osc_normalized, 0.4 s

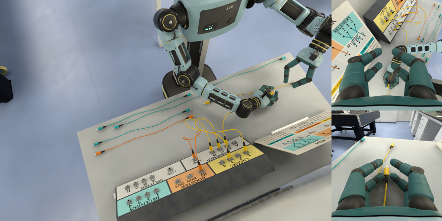R 456 181 30, -20 92 -32, 98 22 0, 14, tips 19 -15 131, 19 15 131, -19 15 131, -19 -15 131. L 523 104 300, 35 -61 -71, -87 -50 0, 19, tips 19 18 131, 19 -18 131, -19 -18 131, -19 18 131. Base. Camera 767 -489 1075, -37 12 -92, 37 93 -3

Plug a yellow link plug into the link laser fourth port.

[0.002, 0.000, -0.014, 0.000, 0.000, 0.000, 0.76, 0.000, 0.000, 0.000, 0.000, 0.000, 0.000, 0.000, 0.000, 0.000, 0.000, 0.000, 0.000, 0.000, 0.000, 0.000, 0.000, 0.000, 0.000, 0.65, 0.000, 0.000, 0.000, 0.000, 0.000, 0.000, 0.000, 0.000, 0.000, 0.000, 0.000, 0.000, 0.000, 0.000, 0.000]
